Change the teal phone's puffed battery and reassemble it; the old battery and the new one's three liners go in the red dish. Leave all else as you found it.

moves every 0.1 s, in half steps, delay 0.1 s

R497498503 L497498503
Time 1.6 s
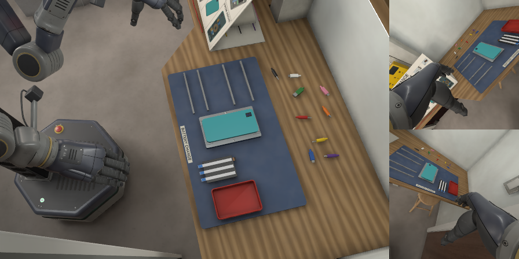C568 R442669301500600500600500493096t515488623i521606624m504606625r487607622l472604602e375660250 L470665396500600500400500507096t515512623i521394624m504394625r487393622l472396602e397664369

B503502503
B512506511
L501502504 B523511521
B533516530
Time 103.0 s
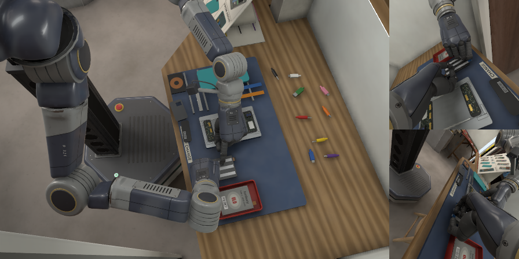C568 R500723305517598504482499598005t518532606i518560606m506544575r490540566l478539560e426675289 L513721332486599490479507597000t533422595i530388620m505460564r490463559l478463554e484669433

R500502500i499502503 L497510503i498503501
Rt500504500i500498502
Rt500505500i500497501 Li498504502
Ri500496501
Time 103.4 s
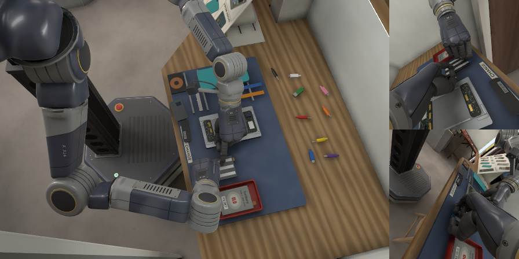C568 R500723305517598504482499598003t518534606i518560607m506544575r490540566l478539560e426675289 L513722332486599490479507597000t533422595i529388620m505460564r490463559l478463554e484669433

Rt500501500i500496501
Rt500497500i500496501 Li498505502
Ri501495500
Rt500499500i500499500
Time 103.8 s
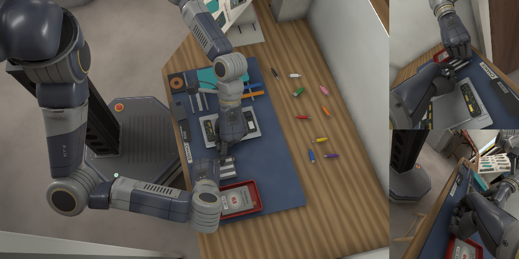C568 R500724305517599504482499598000t518534606i519555608m506544575r490540566l478539560e426676289 L513721332486598489479508597000t533422595i529389621m505460564r490463559l478463554e484669433

Rt500504498i500498498m500500499r500500499l501500499 Li498505502
Rt500505498i500497498m500500497r500500498l501500498
Rt501506498i501496498r500500497l501500497
Rt500503499i500497499m500500497r500500497
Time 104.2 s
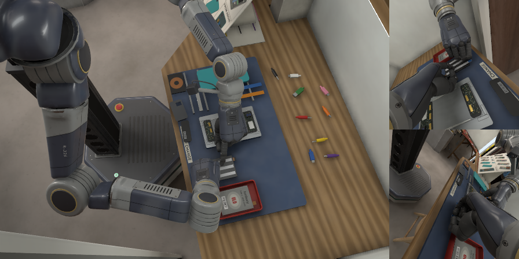C568 R500724305517599504482499598000t518536606i519554607m507544573r490540565l479539558e426676289 L513721332486598489479508597000t533422595i529389621m505460564r490463559l478463554e484669433

Rm500500497r500501498l500501498 Li497505502
hold
Li497506502
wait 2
R501494501
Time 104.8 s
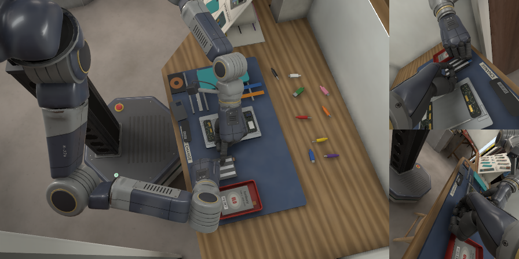C568 R500724305517599504482499598000t517536606i519553607m507544569r490541562l479540556e426676289 L513721332486598489479508597000t533422595i529390621m505460564r490463559l478463554e484669433

R504484502
R507476502t501504498i501497498
R507470502
R508466503 Li498506502
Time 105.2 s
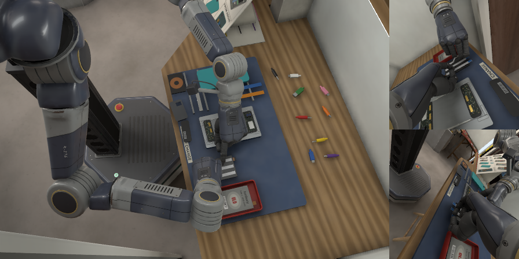C568 R502720305517599504482499598000t518536606i519553607m507544569r490541562l479540556e427675288 L513721332486598489479508598000t533422595i529390621m505460564r490463559l478463554e484669433

R508464503e508486485
R504458502r500500499e507484483
R500452497m500500499l500500499e505482485
R502450490m500500498r500501498e508480482
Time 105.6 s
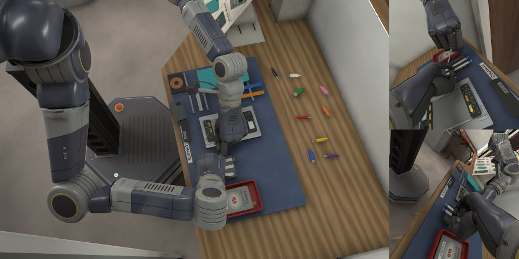C568 R503711305517599503482500598000t518536606i519553607m507544569r490541562l479540556e429672285 L513721332486598489479508597000t533422595i529390621m505460564r490463559l478463554e484669433

R510448481l500500498e515476478
R528452462501500501500m500500498r499501498e536464474
R547460445501500504500e558452469 Li498507502
R564472446498500510500e578446473
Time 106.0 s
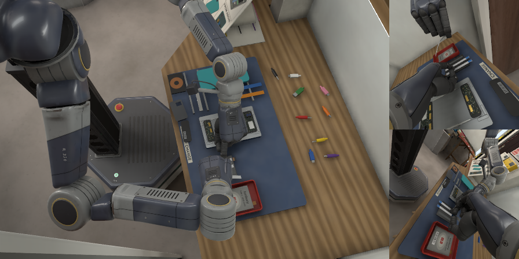C568 R508701298516599504482499598000t518536606i519553607m507544567r490542560l479540554e433666280 L513721332486598489479508597000t533422595i529390621m505460564r490463559l478463554e484669433

R571484456497500511500e590448484
R561490470495500510500e578456495
R542494481497500508500e557468500 Li497507503
R519496491m500500501r500500501l501500501 Li497507503
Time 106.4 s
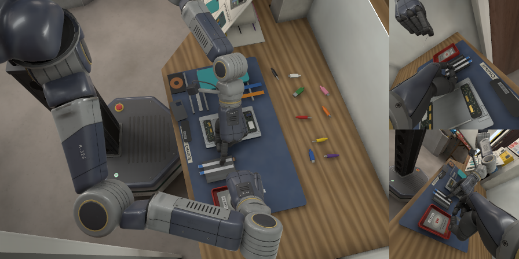C568 R521697289508600502482499598000t518536606i519553607m507544567r490542559l478540554e451655276 L513721332486598489479508597000t533422595i529390621m505460564r490463559l478463554e484669433

Li497507503
hold
Rr500500499
Rm500500499l500500499
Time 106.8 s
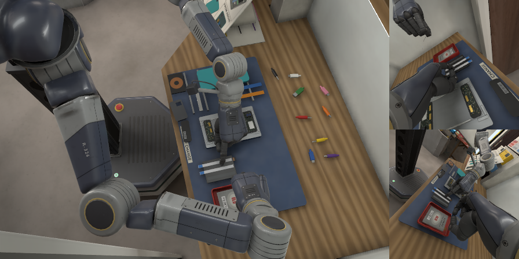C568 R523697288507600502482499598000t518536606i519553607m507544567r490542560l479540555e455653276 L513721332486598489479508597000t533422595i528390622m505460564r490463559l478463554e484670434

hold
R499502501
hold
R500500500
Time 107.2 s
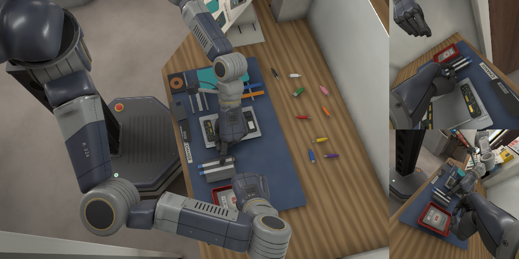C568 R523698288507600502482499598000t518536606i519553607m507544567r490542559l478540554e454653277 L513721332486598489479508597000t533422595i528390622m505460564r490463559l478463554e484670434

hold
R499498501
Li498506502
R492506500499500501500
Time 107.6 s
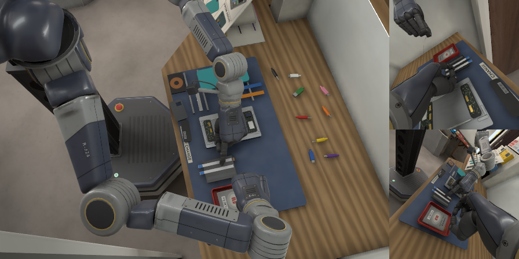C568 R523698288507600502482499598000t518536606i519553607m507544567r490542559l478540554e455653277 L513721332486598489479508597000t533422595i529390622m505460564r490463559l478463554e484670434

R479520497498500504500
R472534496498500507500
R469542495498500510500
R472546496498500513500
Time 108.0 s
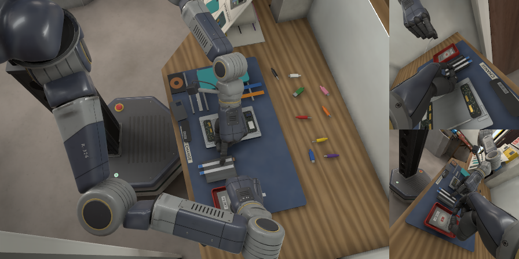C568 R518703287503600501482500598000t518536606i519553607m507544566r490542559l478540554e453655277 L513721332486598489479508597000t533422595i529390621m505460564r490463559l478463554e484670434

R475548496498500513500
R480544499498500510500
R486540499498500507500e502506506
R489536499497500505500e504502504
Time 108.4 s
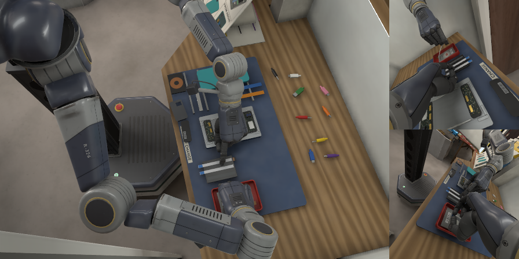C568 R513714286494600500482499598000t518536606i519553607m507544566r490542559l478540554e452658279 L513721332486598489479508597000t533422595i529390621m505460564r490463559l478463554e484670434

R492530500498500504500
R493522501500500503500 Li498506501
R496510501499500501500
hold
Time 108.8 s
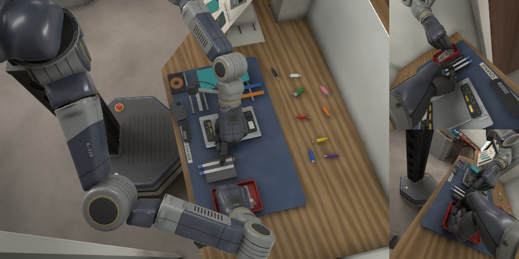C568 R512720286491600499482500598000t518536606i519553607m507544566r490542559l478540554e452659280 L513721332486598489479508597000t533422595i529390621m505460564r490463559l478463554e484669433

hold
hold
hold
R499496501 Li498506503
